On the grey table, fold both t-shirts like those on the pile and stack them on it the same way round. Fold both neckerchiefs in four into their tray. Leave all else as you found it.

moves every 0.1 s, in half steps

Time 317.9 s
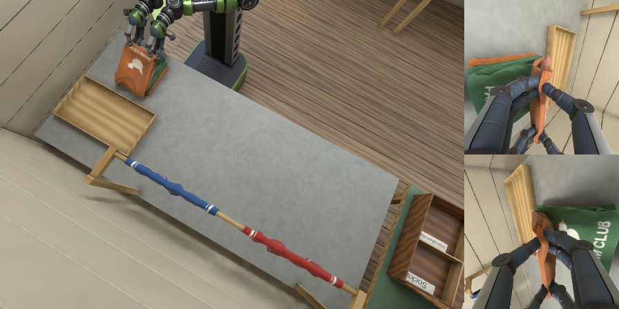C576 R390749449460563433535577553000t500493645i512511646m488511646e427719581 L416748435461563433466422447000t500509644i512491646m488492646e527722501

R530546546488498510500 L528548546488500510500
R528542544487498508500 L528544544489500508500
R527538540489498506500 L525538542491500508500
R522530535491500506500 L522532535493500505500
R517524528 L517524528494500503500
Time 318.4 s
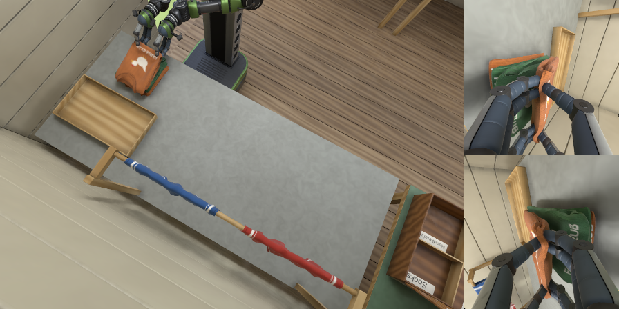C576 R395757457458556429530583547000t500493645i512510646m488511646e425717588 L420757443458556429470417453000t500509644i512491646m488492646e532721501

R511514518496500503500 L511514516
L506508509
hold
hold
hold
hold
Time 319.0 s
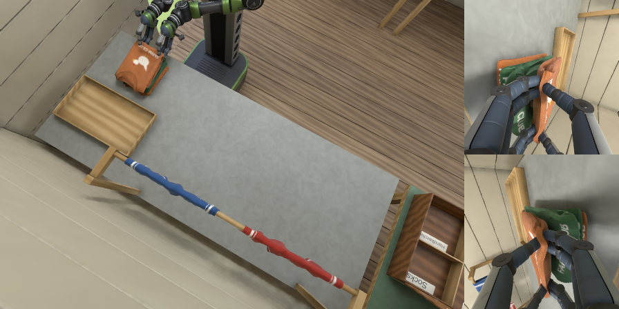C576 R397759459457554428529584546000t500493645i512510646m488511646e424716589 L421759445458555428471416454000t500509644i512491646m488492646e533721501

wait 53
R503504504498500500500 L503504504498500502500
R503510508 L505508507
R506514509 L506514509
R506516511498500500500 L506516511498500500500
R506516511 L506516509498500500500
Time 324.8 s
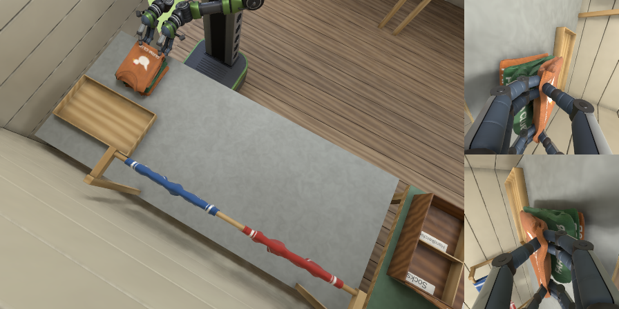C576 R397760460457554427529584545000t500493645i512510646m488511646e424716590 L422760446457554427471416454000t500509644i512491646m488492646e533721501

R506516511498500500500 L506514509498500502500
L505510507498500502500
hold
hold
hold
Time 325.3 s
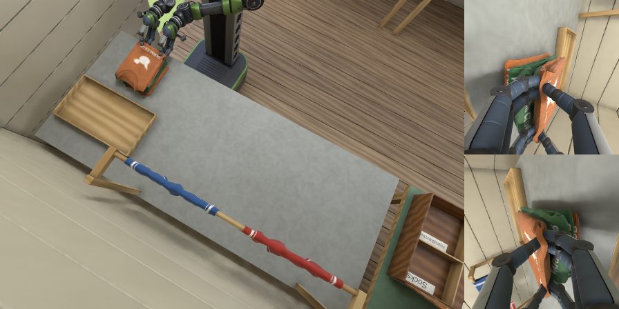C576 R398762461457553427529585545000t500493645i512510646m488511646e423716590 L423762447457553427472415455000t500509644i512491646m488492646e533721501

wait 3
Rt500523486i500481491m500481491 Lt500479488i500517492m500518491
R502498502t500513492i500490495m500490495 L500498502t500488493i500509495m500510494
R503496504t500495498i500504499m500504499 L503496504t500505499i500495499m500494499
R503494506t500483500i500513500m500513500 L503494504t500515501i500486500m500485500
R503494506t500481501i500514501m500514501 L503494506t500517502i500485501m500484501
R505492505t500484502i500511501 L503494506t500513502
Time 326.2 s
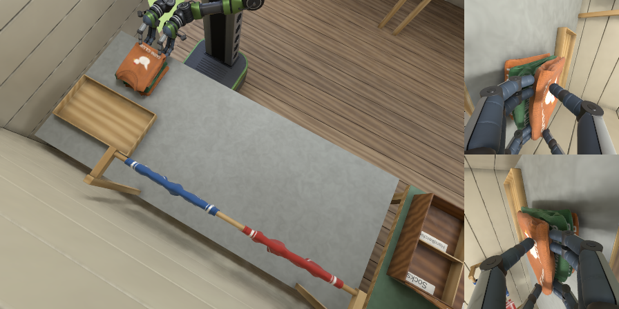C576 R398762462457553427529585545028t500477645i512522646m488522647e423716591 L423762447457553427472415455028t500523645i512478646m488478646e534721501

R505492505t500494500i500504500m500504500 L503494506t500505501i500496501m500495501
R505492505500500502500t500499500i500501500 L503494506m500499500
Rt500502500 L503494504500500498500
R503496504 L503496504
hold
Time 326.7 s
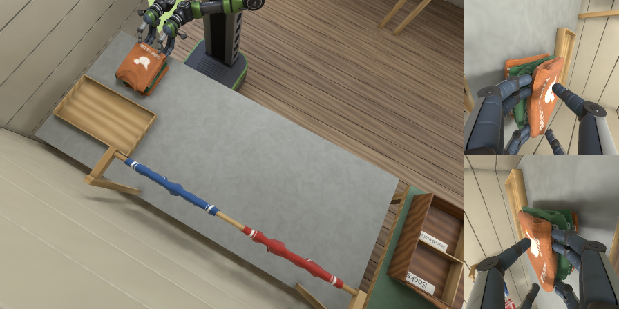C576 R398761463457553427528585545032t500475645i512524646m488524646e423715591 L423761448457553427471415455033t500526646i512476647m488476646e534721500

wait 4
R505498507502500498500 L505498507
R509496515 L509496515504500499500
R516494524506500497500 L517494526506500499500
R520490531508500497500 L520490533510500496500
R520484533513500492500 L522484535513500494500
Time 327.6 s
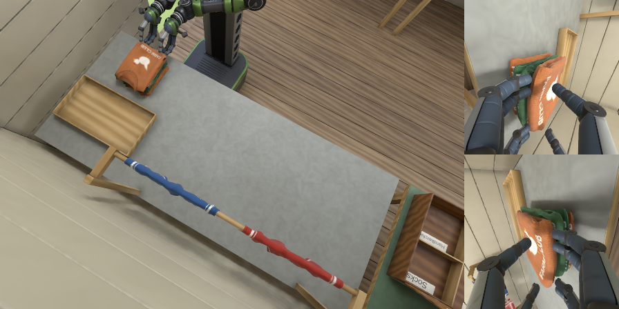C576 R400760465457555428529583547032t500475645i512524646m488524646e421714594 L425760451458555428471417453033t500526646i512476647m488476646e537721500

R518476533518500489500 L520476533518500489500
R515466528524500486500 L517466526522500486500
R514460522524500486500 L514458520524500486500
R511458514522500486500 L511460514522500486500
R508464509518498489500 L508464509518500489500
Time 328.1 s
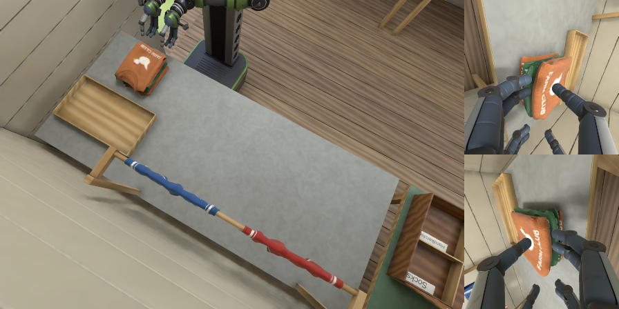C576 R403755471462568437536574557032t500475645i512524646m488524646e419712599 L428755456463567436465426443033t500526646i512476647m488476646e541720499

R505474505 L503476506
hold
L500494502
hold
hold
